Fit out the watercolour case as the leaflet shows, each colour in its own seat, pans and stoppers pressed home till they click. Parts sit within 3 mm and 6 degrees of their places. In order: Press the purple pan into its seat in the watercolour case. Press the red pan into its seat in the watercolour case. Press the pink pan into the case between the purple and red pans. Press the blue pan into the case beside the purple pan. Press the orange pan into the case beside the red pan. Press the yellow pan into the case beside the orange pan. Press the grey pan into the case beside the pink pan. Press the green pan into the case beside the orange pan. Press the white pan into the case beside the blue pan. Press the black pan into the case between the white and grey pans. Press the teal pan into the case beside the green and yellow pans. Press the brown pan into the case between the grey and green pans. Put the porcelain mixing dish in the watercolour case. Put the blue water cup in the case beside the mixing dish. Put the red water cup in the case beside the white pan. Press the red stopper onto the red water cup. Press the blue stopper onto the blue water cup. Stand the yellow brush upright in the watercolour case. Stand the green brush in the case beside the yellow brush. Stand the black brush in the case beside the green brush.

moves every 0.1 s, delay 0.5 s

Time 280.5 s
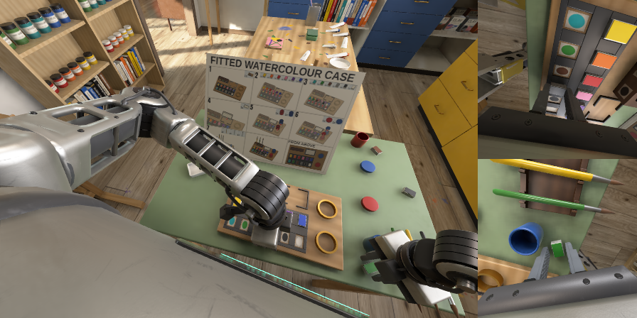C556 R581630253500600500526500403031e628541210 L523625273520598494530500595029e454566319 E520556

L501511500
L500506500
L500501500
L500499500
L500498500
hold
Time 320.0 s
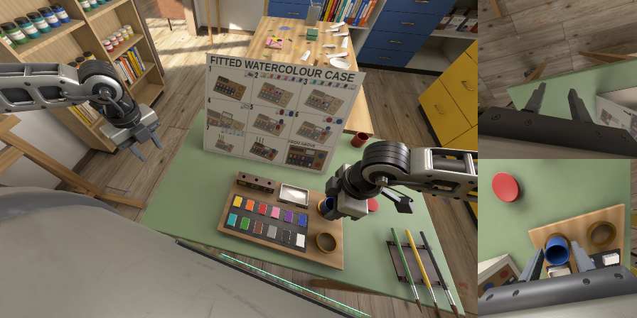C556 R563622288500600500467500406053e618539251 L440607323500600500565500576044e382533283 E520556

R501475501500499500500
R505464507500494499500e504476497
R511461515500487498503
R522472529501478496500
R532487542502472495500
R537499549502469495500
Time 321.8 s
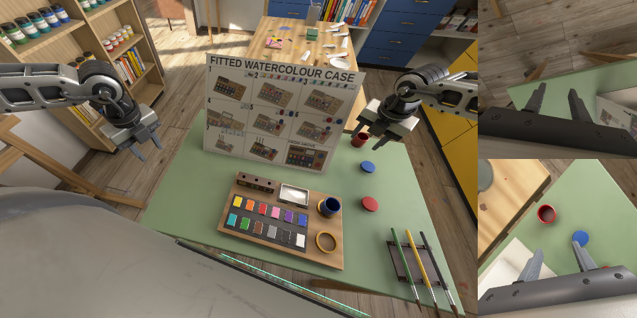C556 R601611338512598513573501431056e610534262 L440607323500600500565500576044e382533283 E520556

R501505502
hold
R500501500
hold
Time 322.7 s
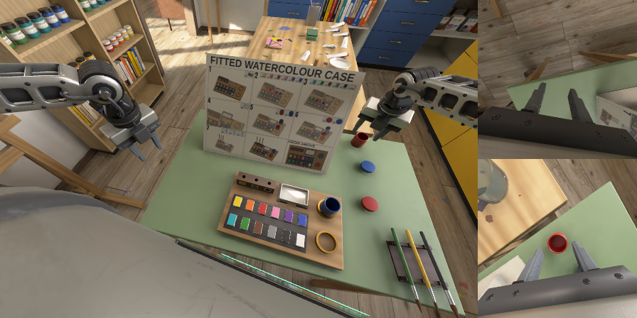C556 R609618349512598517581500441056e601542271 L440607323500600500565500576044e382533283 E520556

R501513503
R501509502
R500506501
R501503501
R500501500500500500460
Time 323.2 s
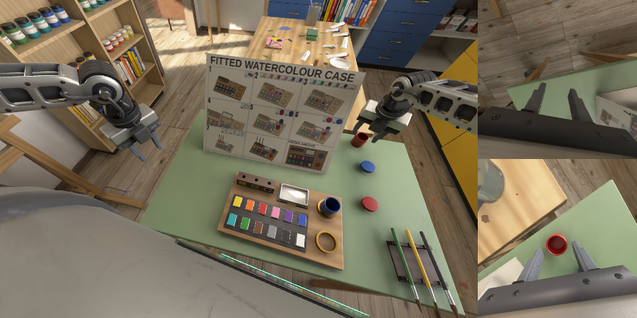C556 R610621349512598517581500441056e599544272 L440607323500600500565500576044e382533283 E520556

R500501500500500500460
R500500500500500500460
R500500500500500500490
R500500500500500500490
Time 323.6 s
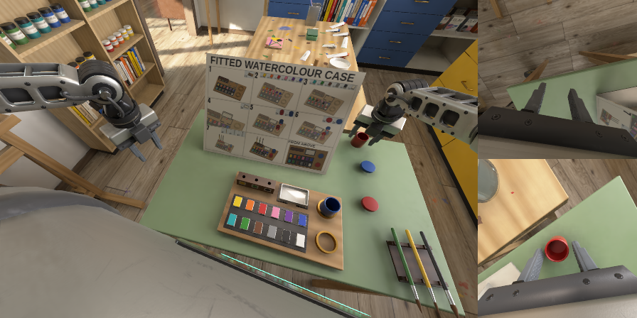C556 R610625350512598517581500441056e596547273 L440607323500600500565500576044e382533283 E520556

R500500500500500500490
R499499499
R496491495
R493482488500501500500
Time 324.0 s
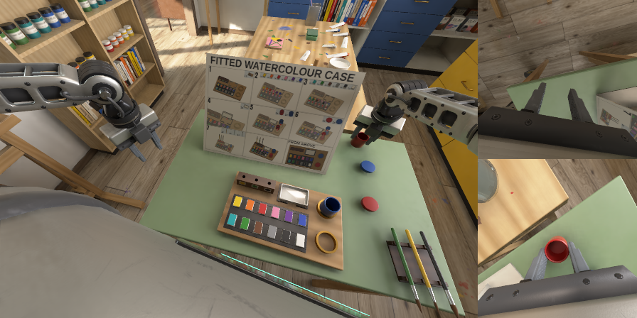C556 R610625350512598517581500441040e596548273 L440607323500600500565500576044e382533283 E520556

R486480476500505500500e529475482
R479484466500509500500e529474478
R474486458499515500500
R470487451499521501500
R466487446499526501500
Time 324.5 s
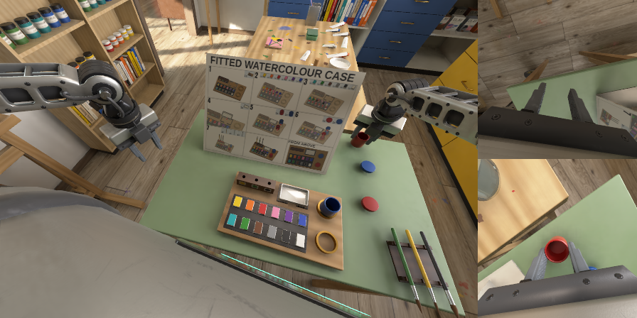C556 R609623349512598517581500441040e598546272 L440607323500600500565500576044e382533283 E520556

R465488444499528501500
R465488445499528500500
R466488445499527500500
R466487445499527500500e504493493
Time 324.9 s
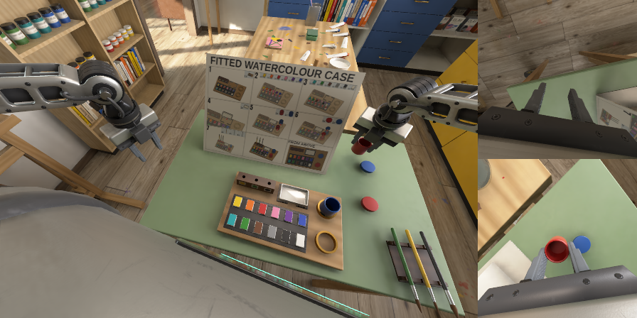C556 R599616334515598515570500428040e610536263 L440607323500600500565500576044e382533283 E520556

R465487445500528500500e502493497 Le500500501
R465487444499528500500
R465487445499528500500
R466494447499526500500 L500501500
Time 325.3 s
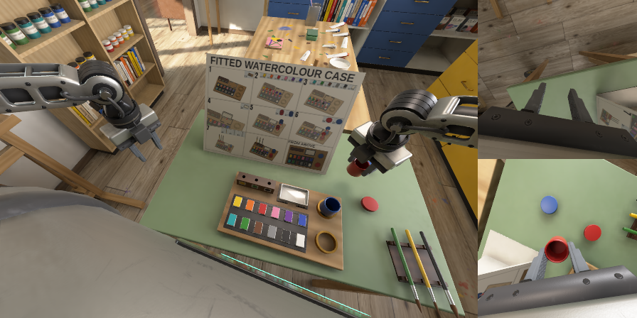C556 R585611310519598508537500407040e616530255 L440607323500600500565500576044e382533283 E520556

R469501453499523500500
R476513463499517501500e491513512
R484525477499509501500
R492529488500504500500
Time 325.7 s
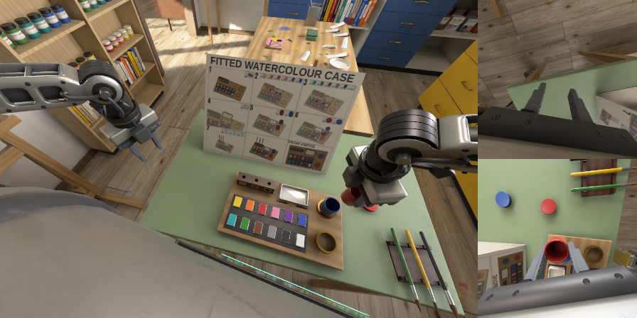C556 R570605287521598500497501400040e618528253 L440607323500600500565500576044e382533283 E520556

R497524496
R499515500
R500507500
R500503500
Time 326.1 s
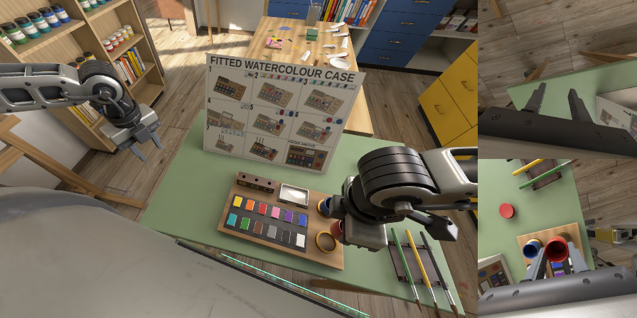C556 R558607269520598494469500405040e615531257 L440607323500600500565500576044e382533284 E520556

hold
hold
hold
hold
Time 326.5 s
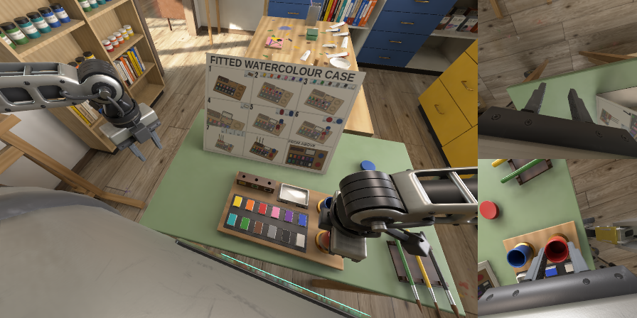C556 R557616267520598493467500406040e613538259 L440606323500600500565500576044e382533283 E520556

hold
R500503501
R500506501
R500509500
R500510500
R500507500
hold
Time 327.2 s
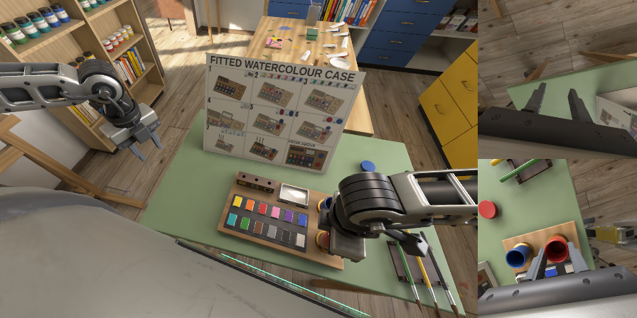C556 R557616267520598493467500406040e613539259 L440607323500600500565500576044e382533283 E520556

hold
hold
R500502500
R500504500
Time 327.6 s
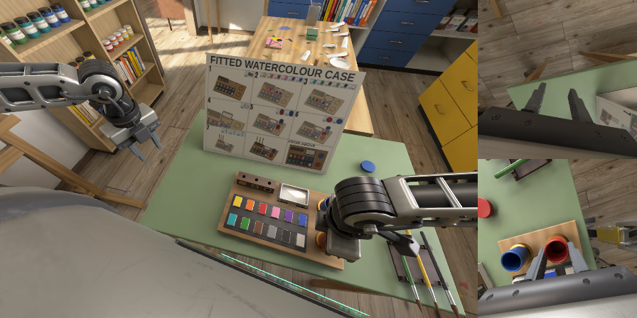C556 R557620267519598493467500406040e613541259 L440607323500600500565500576044e382533283 E520556

hold
R500501501500500500513
hold
R500501500
hold
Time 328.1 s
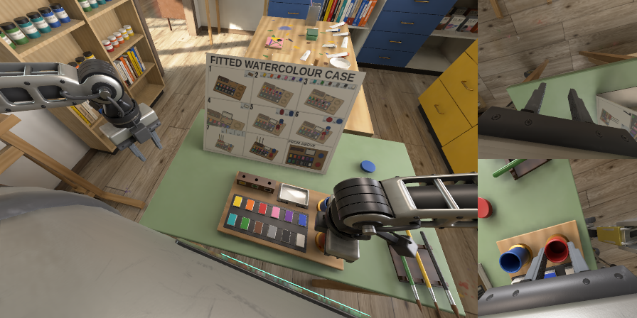C556 R557621267520598493467500406040e612541259 L440607323500600500565500576044e382533283 E520556

hold
hold
R500498500
R501488500
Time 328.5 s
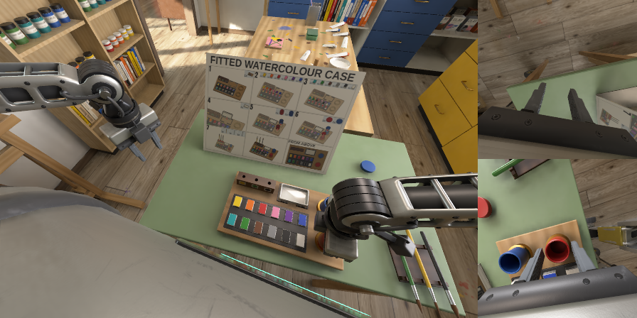C556 R557621267520598493467500406053e612542259 L440607323500600500565500576044e382533283 E520556

R504478501500499500500
R516474502500494502500
R530478504499488504505
R544491508499480506500
R552505512499473507500e527487440
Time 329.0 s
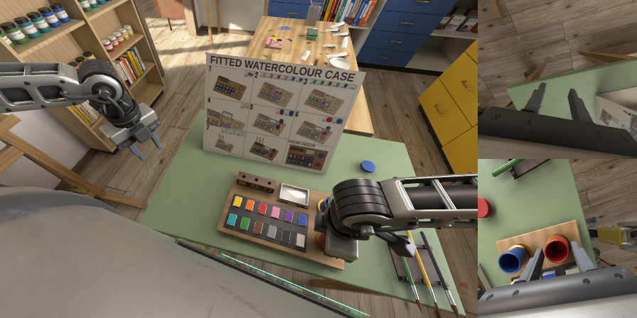C556 R557621267520598493467500406053e612542259 L440607323500600500565500576044e382533283 E520556

R553513521500471508500e517492451
R548515530500471508500
R538514535500473507500
R528512536500476506500
